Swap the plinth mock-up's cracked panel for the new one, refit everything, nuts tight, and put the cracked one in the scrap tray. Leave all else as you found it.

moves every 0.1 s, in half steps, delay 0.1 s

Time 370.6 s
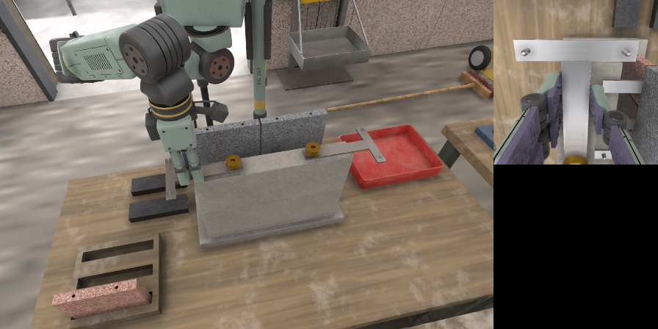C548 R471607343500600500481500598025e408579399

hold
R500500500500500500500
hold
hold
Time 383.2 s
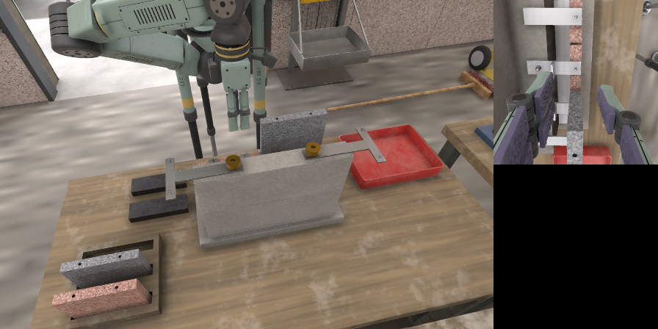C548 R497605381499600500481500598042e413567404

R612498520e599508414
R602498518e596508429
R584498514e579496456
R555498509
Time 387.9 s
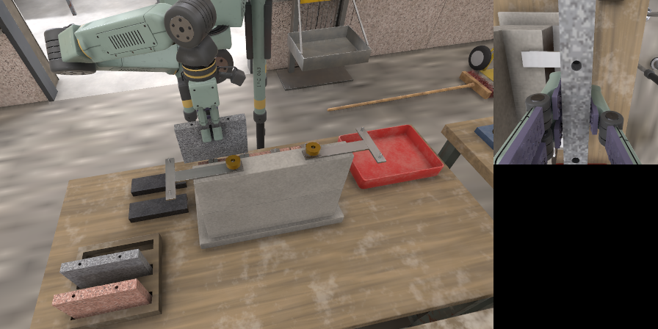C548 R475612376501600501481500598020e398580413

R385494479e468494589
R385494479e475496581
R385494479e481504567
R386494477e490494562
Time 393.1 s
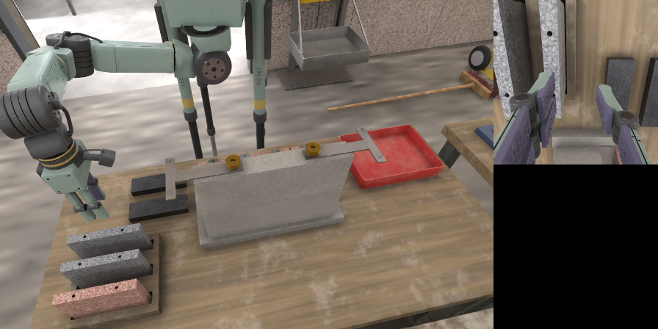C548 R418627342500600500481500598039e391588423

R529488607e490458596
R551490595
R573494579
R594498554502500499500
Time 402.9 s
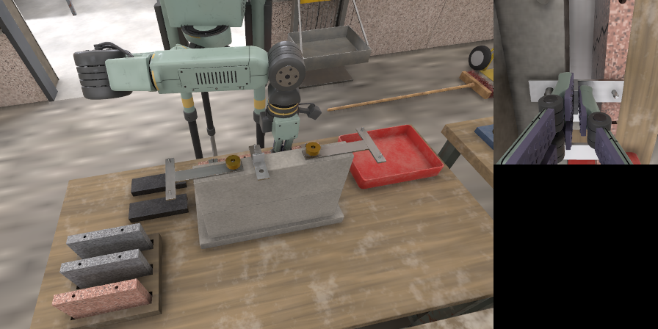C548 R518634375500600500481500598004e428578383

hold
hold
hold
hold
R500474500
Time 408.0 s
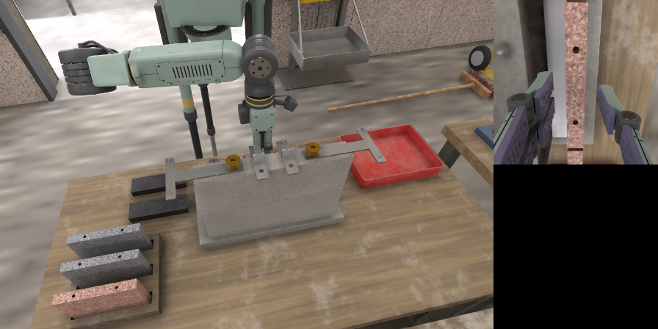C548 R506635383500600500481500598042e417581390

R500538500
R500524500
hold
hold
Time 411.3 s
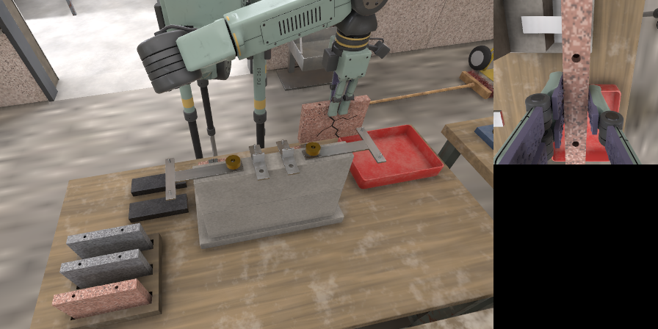C548 R554607391499600500481499598020e468569375

R612498520
R612496520
R606500521495500498500
R606514521486500496500
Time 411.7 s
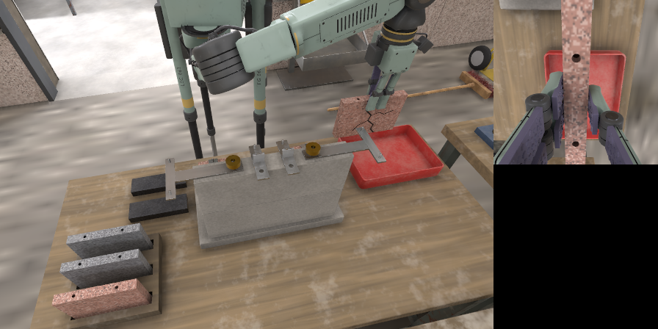C548 R577608396499600501481499598020e492570377

R596532524478500493500
R572548521471500493500e562510524
R548558518467500493500e546526510
R530564514462500493500e535524506
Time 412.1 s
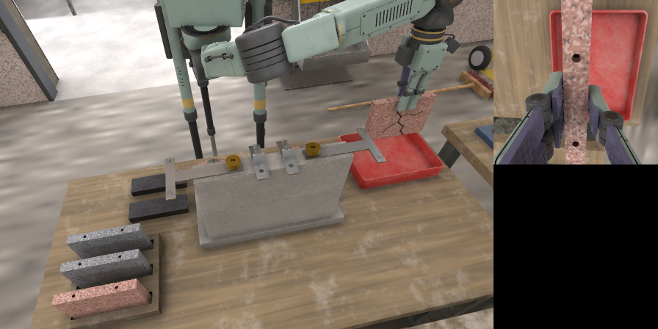C548 R597615401502599487482513597020e510571384

R523564513462498493500e529510512
R518562513462498493500e533510514
R517562516462500493500e541528512
R516550512468500495500e538528512
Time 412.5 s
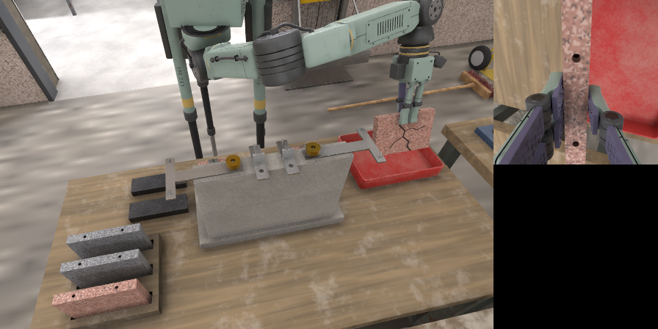C548 R603629403508592461483540590020e518575386

R512536510476500497500e530516514
R505516504485500497500e515502510
R499502503495500498500e505498504
Re498496501
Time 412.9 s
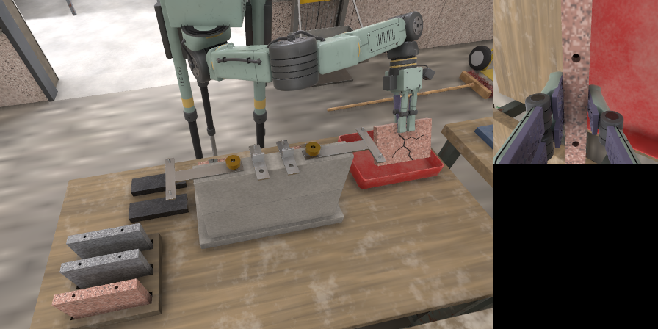C548 R605638405510583446484555582020e524579389

hold
R500498500
R500516496
R501538488
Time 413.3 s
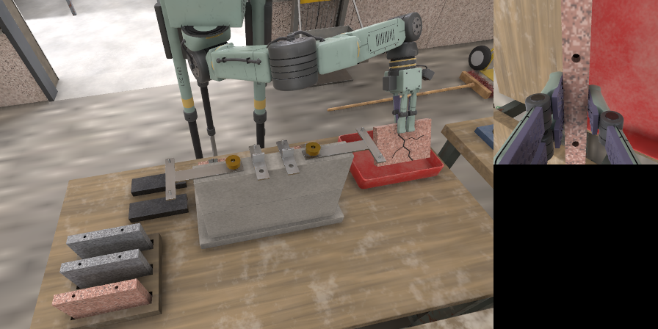C548 R605639405510584446484555582020e524579388

R501552486
R501550486497500499500
R500536491
R500522496
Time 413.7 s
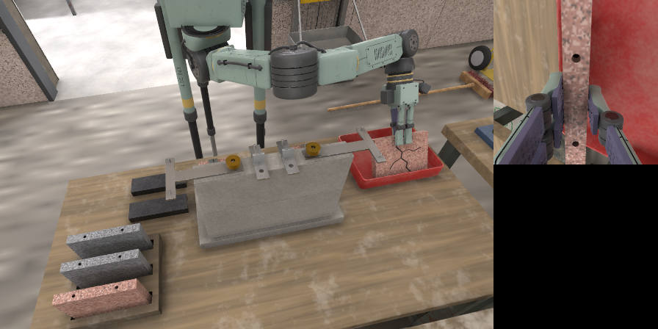C548 R606649402510583446484555582020e524584387

R500508500
hold
hold
hold
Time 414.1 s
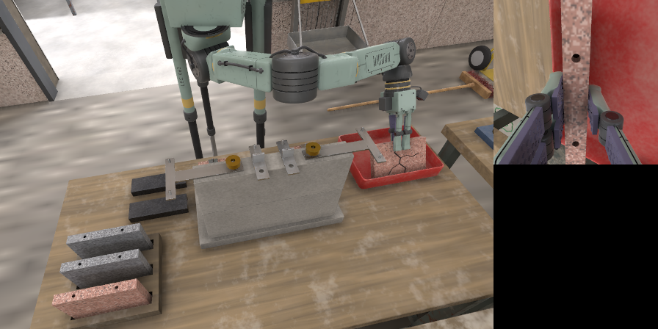C548 R606652402511583445484556581020e525586386

R500500500500500500538
hold
hold
hold
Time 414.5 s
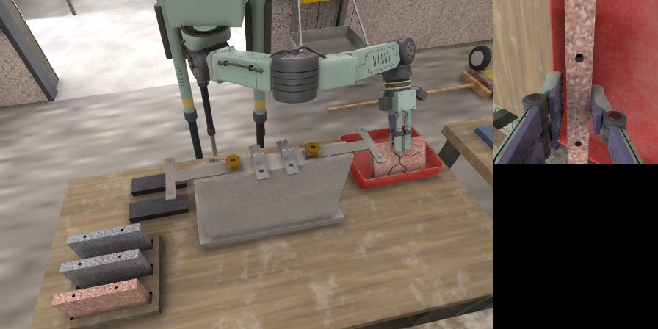C548 R606652402511583445484556581027e525586386

hold
hold
hold
hold
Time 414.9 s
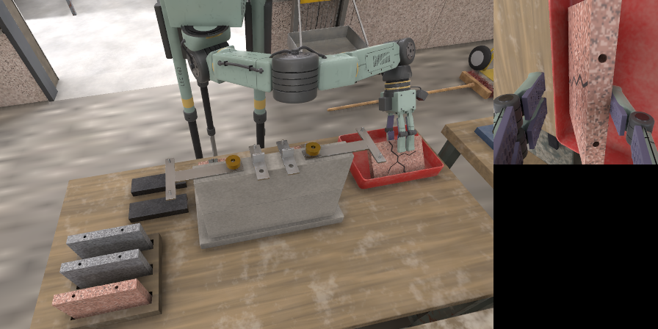C548 R606652402511583445484556581058e525586386

R497508504
R498524513
R497536520
R496542522
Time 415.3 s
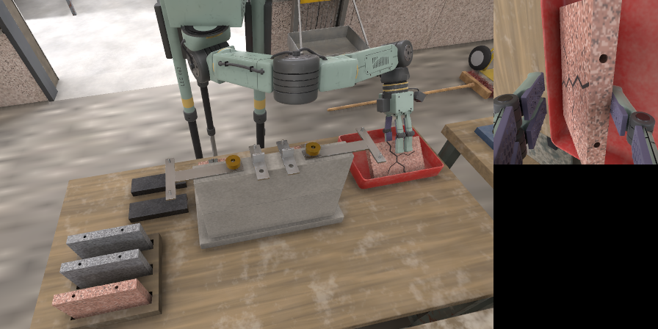C548 R605656403511583445485556581058e526587386

R496538522
R496538518
R497530520
R496516522
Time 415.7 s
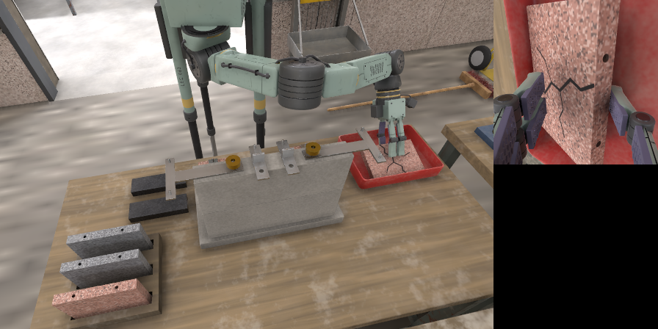C548 R605664407511583445484556581058e528591387

R496504527
R495500525
R495500521
R497502511
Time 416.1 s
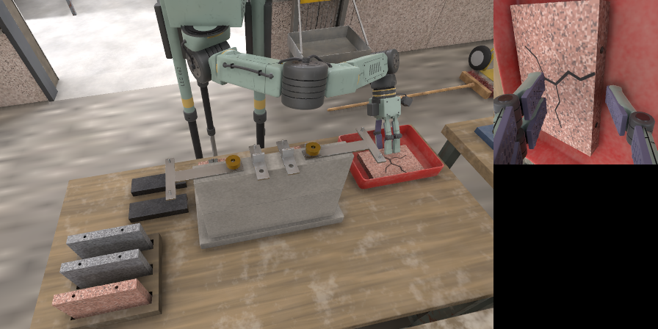C548 R604665412511583445485556581058e531592389

hold
hold
hold
R498474517
R494446535
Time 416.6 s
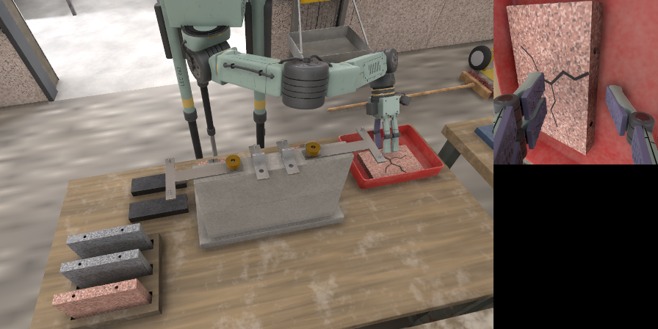C548 R603665413511583445484556581058e531592389

R491426539504500500500
R485426524511502503500
R481430494521502505500
R478440467531500506484
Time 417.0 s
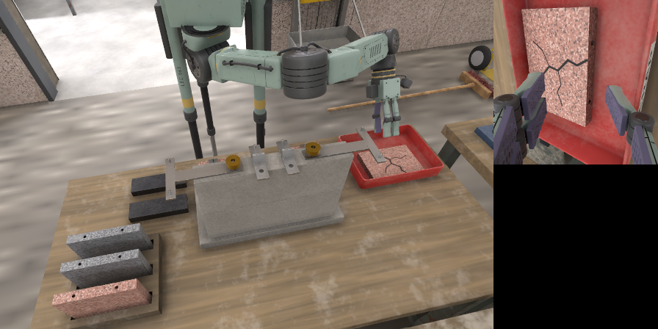C548 R601652420510585448484553583058e530586391

R477444449537500505500
R474444443538500507500
R474442443539500509500
R470442443538500507500
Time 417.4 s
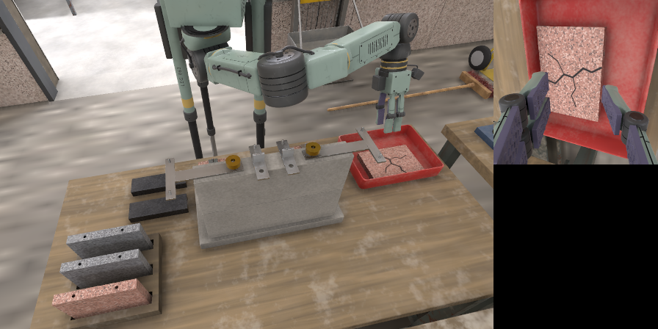C548 R597640411506595470482531593047e517584381

R452446444535500506500
R428452445532500505500
R408470458522500504500
R394484466511500503500e391488474
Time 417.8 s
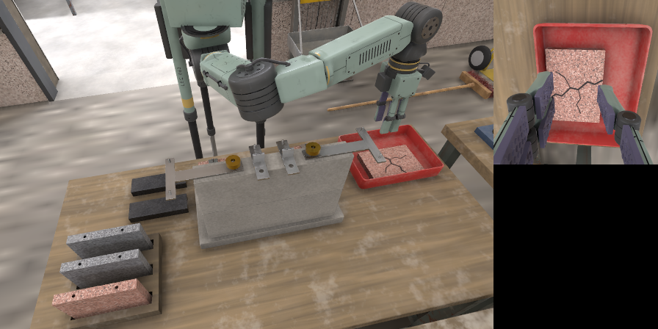C548 R587629399502600495481505598042e503586374

R385496475e384480482
R385498479
R386502481
R388502480
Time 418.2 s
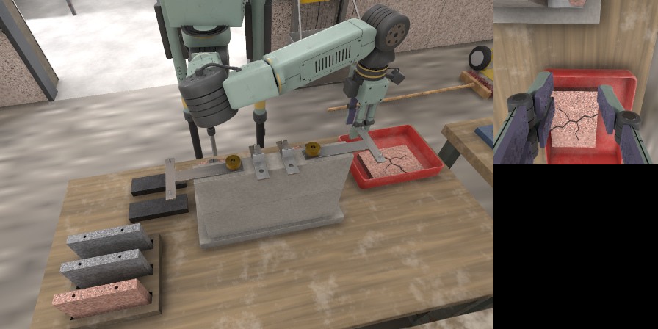C548 R564626393501600500481501598042e479584369

R385502479
R382502479e373492522
R382502479e375490533
R386500481e382500538
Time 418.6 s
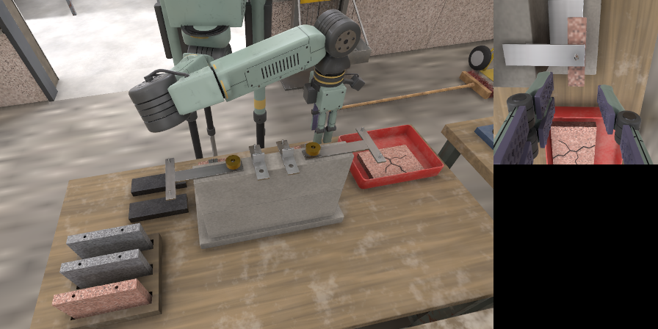C548 R541627389501600500481501598042e454586370

R385502479e379494553
R385502479e382498560
R383500480e385496573
R383500480e391500580
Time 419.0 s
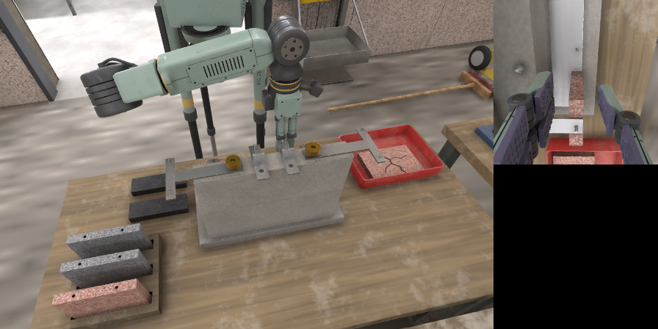C548 R517627384501600499481501598042e429585380

R384502478e398494593
R387500479e410498595
R385500479e418496602
R388500480e429500601
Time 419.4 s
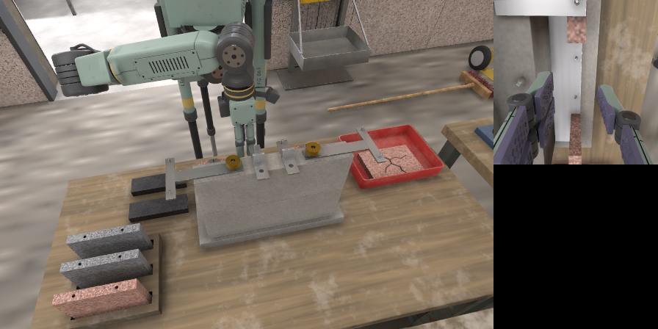C548 R493627380501600499481501598042e406585398

R388500480e440496604
R387500479e451498600
R387500479501502502500e461492598
R385500479e471494590
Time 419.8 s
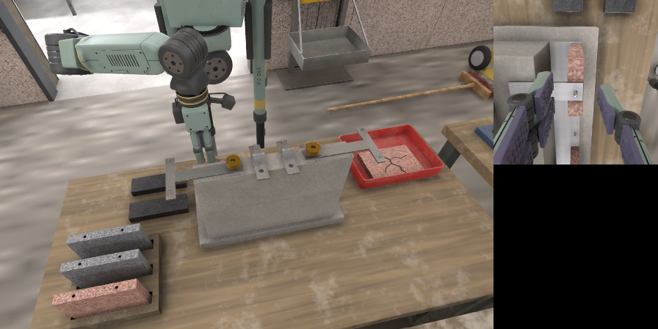C548 R470627376501600500481501598042e393585420

R385500479e475508577
R385500479e483504570
R388502476e491492564
R387502471e493498547
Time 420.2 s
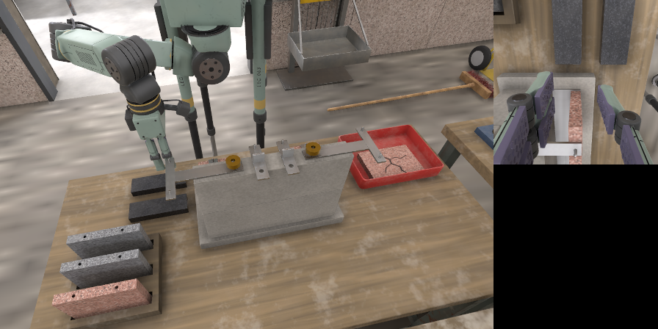C548 R446627371501600500482500598042e387586437

R398502452e496510509
R418506430e499514473
R443510406e508506439
R470512392
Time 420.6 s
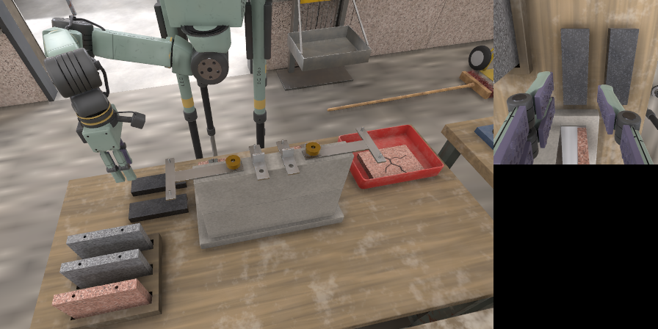C548 R425627362501600500482500598042e386587440

R493514384
R503514381
R507514381
R509514380
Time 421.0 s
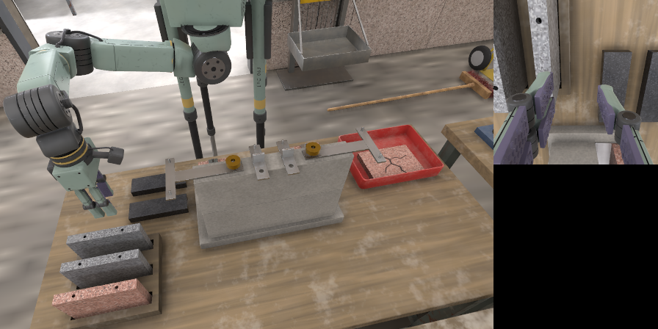C548 R421630339501600501482499598042e391588422

R511514379
R511514383
R510514386
R509514402
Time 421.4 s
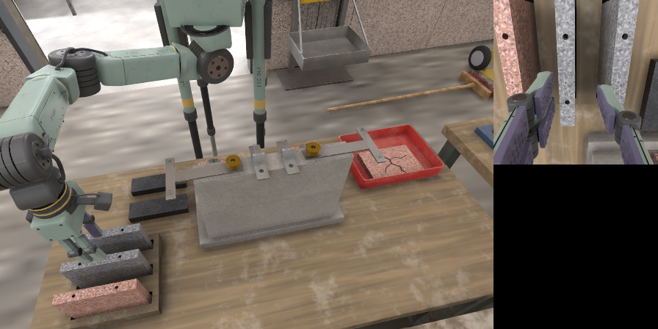C548 R422633315501600501482499598042e402589401

R508522430
R508530455
R507524478
hold
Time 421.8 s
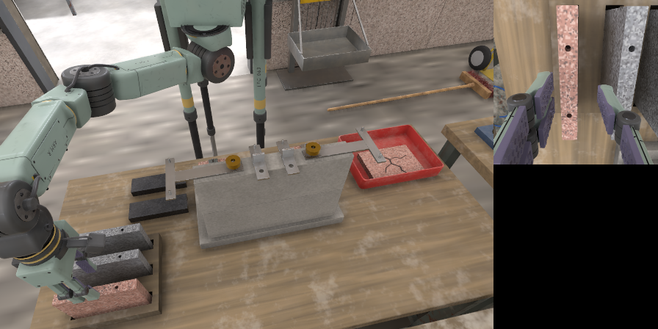C548 R422637300500600501482499598042e413592388

R504500498
hold
hold
hold
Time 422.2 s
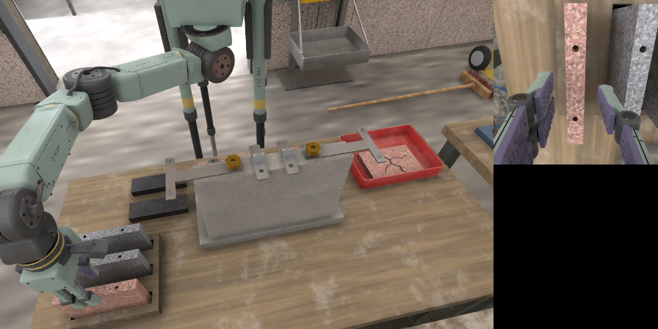C548 R423638299500600500482500598042e414593388

R502518499
R502538499
R500550500
R500550500
R500544500
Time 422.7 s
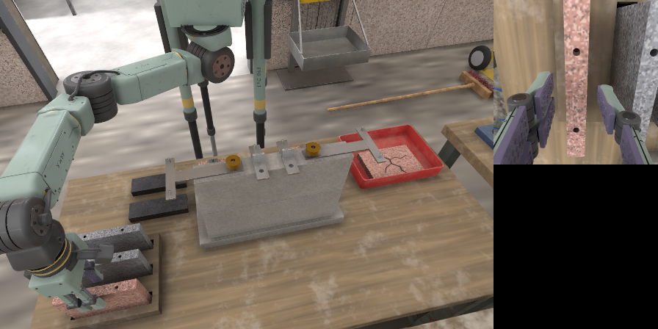C548 R423645299500600500482500598042e413596388

R500538500
R500522500
hold
hold
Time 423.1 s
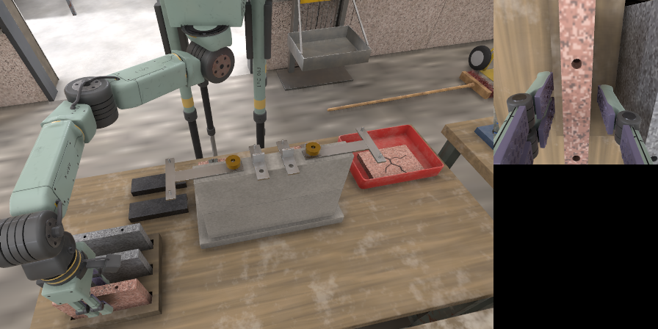C548 R423652299500600500482500598042e411599388

R500500500500500500460
R500500500500500500460
R500500500500500500460
hold
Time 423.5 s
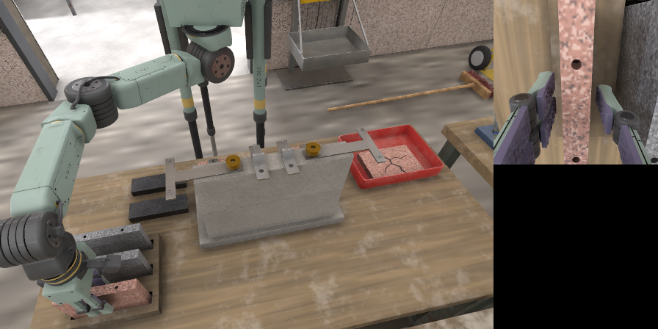C548 R423652299500600500482500598036e411599389

hold
hold
hold
hold
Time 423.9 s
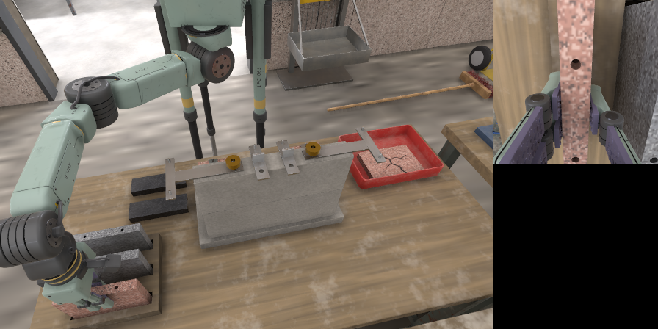C548 R423652299500600500482500598020e411599389

hold
hold
R500476500
R500448500
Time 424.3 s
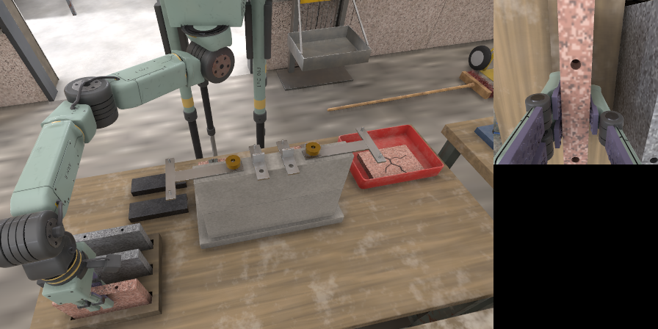C548 R423652299500600500482500598020e411599389

R500410500
R503384501
R500372500
R501380502
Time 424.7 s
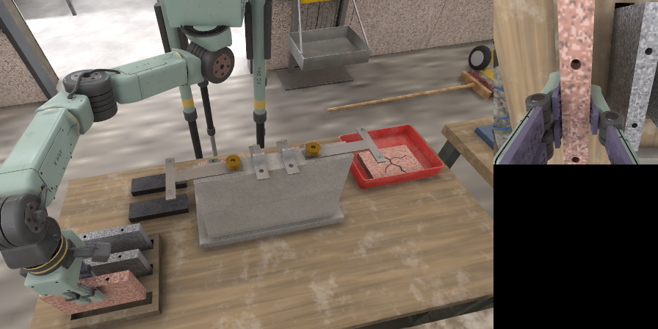C548 R423638299500600500482500598020e414592388

R501400506
R501424515
R498454539
R497472567
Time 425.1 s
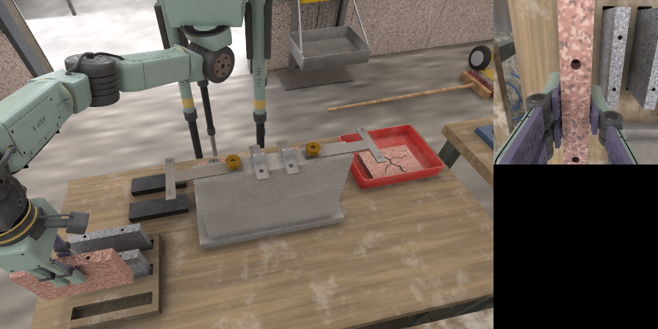C548 R423618300500600500482500598020e419583387

R495480593
R495482611
R497482617
R497482617
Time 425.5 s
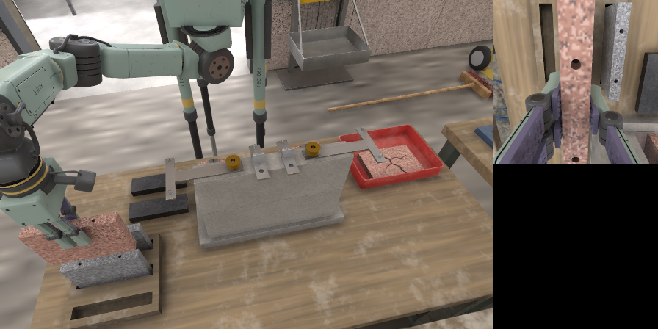C548 R422614318500600499482501598020e405580403

R498482616
R497482619
R501480622
R509482615
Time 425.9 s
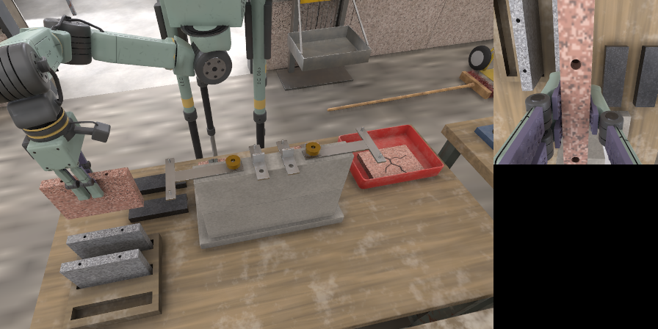C548 R422611342500600499482501598020e394578423

R533484609
R559486593
R588488571
R604492547
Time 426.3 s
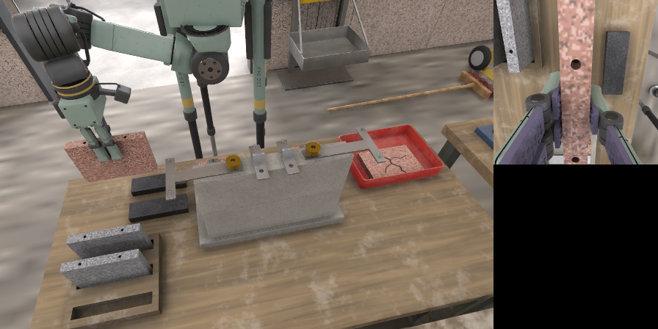C548 R427609364500600499482500598020e389578440

R613494530
R617494524
R618494521e530460462
R618496521e529474444
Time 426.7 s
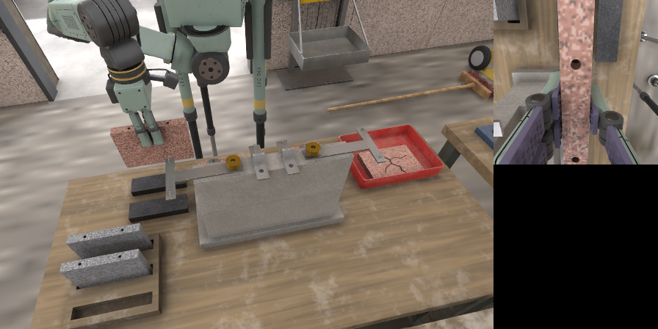C548 R449608372499600500482500598020e392572437

R619496520e529490423
R619494520e533504403
R618494521e540508397
R618494521e552498402
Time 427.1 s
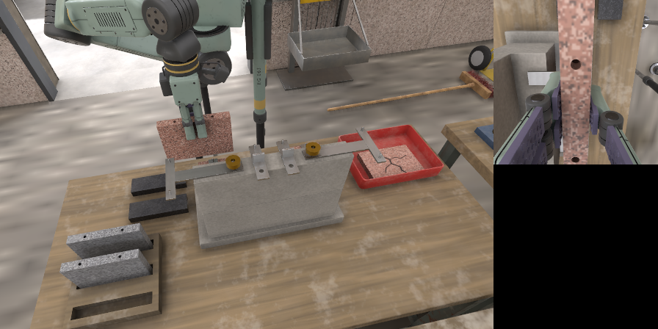C548 R473609376499600500482500598020e399569423

R619494520e567492404
R612494520e571496408
R595496517e566510415
R570502513e552512436
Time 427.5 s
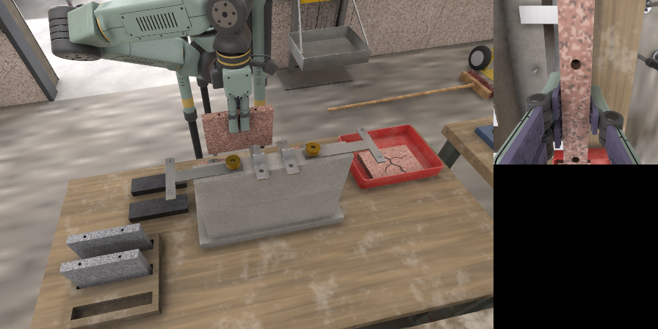C548 R497608381499600500482500598020e412568403

R538522507
R515546503
R502570499
R500582500
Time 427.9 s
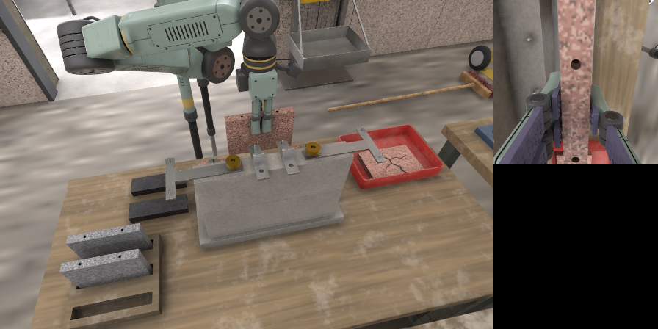C548 R507614383500600500482500598020e419571394

R500588500
R498586501
R498574501
R500560500
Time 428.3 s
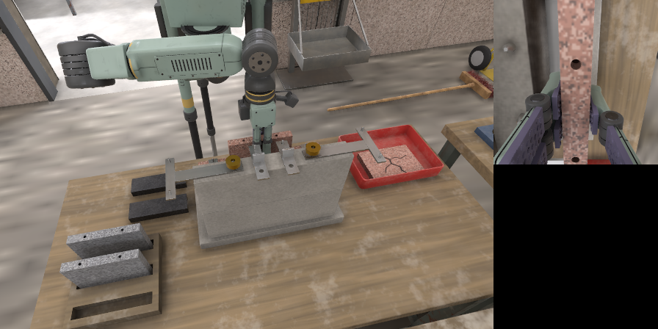C548 R507633382500600500482500598020e417578391

R501532502
hold
hold
hold
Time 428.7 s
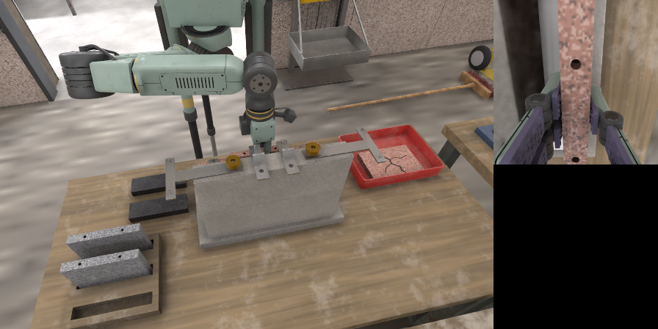C548 R507642383500600500482500598020e416582390

R499502498
R500510500
R500516500
R501516502
